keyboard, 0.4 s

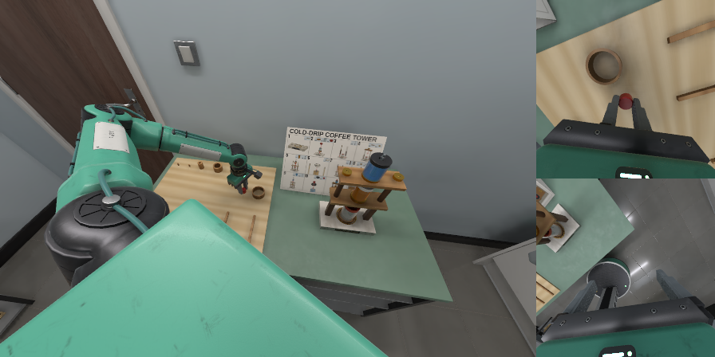R 512 328 68, 0 100 0, 78 0 -62, 110. L -117 678 523, 1 100 0, -61 1 -79, 24. Base. Head 38 49. Camera 1477, 0 76 66, 100 0 0

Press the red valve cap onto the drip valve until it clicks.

L> d48 r39 s14 x9
